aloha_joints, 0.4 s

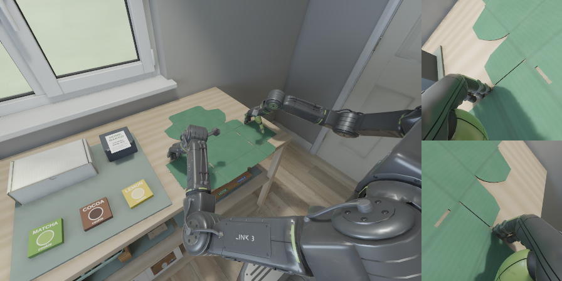R joints 44 26 -43 81 23 -78 32, 591 -205 799, -10 -12 -99, 99 -1 -10, 96, tips 15 -12 123, 21 106 124, 4 109 125, -13 107 122, -28 104 102. L joints 43 25 -41 81 23 -79 30, 588 212 800, -11 12 -99, -99 -1 11, 96, tips 15 12 123, 21 -106 124, 4 -106 125, -13 -107 122, -28 -104 102. Torso joints 404. Base. Camera 104 454 1425, 58 -45 -68, -60 -80 2
[0.752, 0.442, -0.710, 1.419, 0.397, -1.382, 0.520, 1.00, 0.015, 0.012, 0.123, 0.021, -0.106, 0.124, 0.004, -0.106, 0.125, -0.013, -0.107, 0.122, -0.028, -0.104, 0.102, 0.772, 0.446, -0.756, 1.414, 0.405, -1.361, 0.557, 1.00, 0.015, -0.012, 0.123, 0.021, 0.106, 0.124, 0.004, 0.109, 0.125, -0.013, 0.107, 0.122, -0.028, 0.104, 0.102, 0.404, 0.000, 0.000, 0.000]

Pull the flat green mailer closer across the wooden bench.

[0.626, 0.546, -0.712, 1.698, 0.395, -1.480, 0.624, 1.00, 0.015, 0.012, 0.123, 0.021, -0.106, 0.124, 0.004, -0.106, 0.125, -0.013, -0.107, 0.122, -0.028, -0.104, 0.102, 0.639, 0.542, -0.745, 1.685, 0.399, -1.473, 0.649, 1.00, 0.015, -0.012, 0.123, 0.021, 0.106, 0.124, 0.005, 0.101, 0.127, -0.013, 0.107, 0.122, -0.028, 0.104, 0.102, 0.404, 0.000, 0.000, 0.000]
